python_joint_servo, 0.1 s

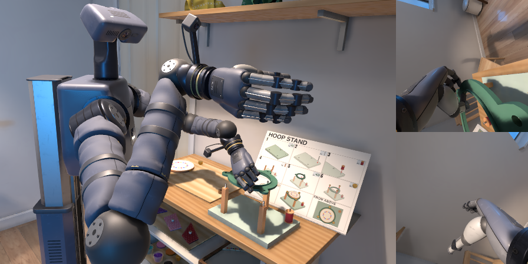R joints 34 66 14 142 15 -108 135, 428 -470 555, 99 -14 0, -13 -99 -7, 96, tips 15 -12 123, 21 106 124, 4 106 125, -13 107 122, -28 104 102. L joints 63 27 -73 107 59 -51 -46, 520 -58 167, 62 -16 -77, 30 95 5, 9, tips 18 -30 107, 18 -62 108, 7 -44 63, -10 -43 56, -22 -42 51. Torso joints 716. Base. Camera 227 -932 600, 11 96 -26, 99 -10 4
right.servo_j([0.586, 1.151, 0.247, 2.471, 0.253, -1.887, 2.362])
right.gripper.move(0.096)
right.move_thumb(0.015, -0.012, 0.123)
right.move_index(0.021, 0.106, 0.124)
right.move_middle(0.004, 0.106, 0.125)
right.move_ring(-0.013, 0.107, 0.122)
right.move_little(-0.028, 0.104, 0.102)
left.servo_j([1.096, 0.476, -1.273, 1.875, 1.038, -0.891, -0.794])
left.gripper.move(0.009)
left.move_thumb(0.018, -0.030, 0.107)
left.move_index(0.018, -0.062, 0.108)
left.move_middle(0.007, -0.044, 0.063)
left.move_ring(-0.010, -0.043, 0.056)
left.move_little(-0.022, -0.042, 0.051)
torso.move(0.716)
base.move(0.000, 0.000, 0.000)

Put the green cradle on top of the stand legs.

right.servo_j([0.587, 1.151, 0.247, 2.472, 0.254, -1.887, 2.363])
left.servo_j([1.090, 0.459, -1.284, 1.845, 1.055, -0.871, -0.835])
left.gripper.move(0.000)
left.move_thumb(0.017, -0.036, 0.103)
left.move_index(0.020, -0.054, 0.104)
